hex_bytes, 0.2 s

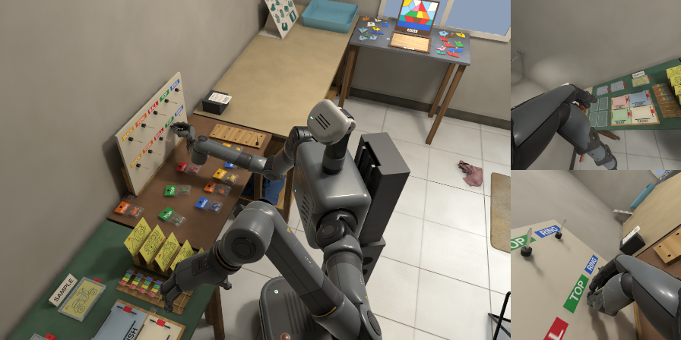R -370 1168 1422, -91 0 41, 41 0 91, 6, tips 17 35 123, 25 59 124, 6 56 125, -13 51 121. L -109 744 378, 0 100 0, 99 0 15, 96, tips 17 13 122, 29 -106 123, 6 -107 125, -18 -107 121. Base. Camera 2098, 1 71 70, 100 -1 0

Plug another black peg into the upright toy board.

81A7FE804800800800FFF800800800800800800800800800800800800800800800800800800000800800800800800800800800800800800800800800800
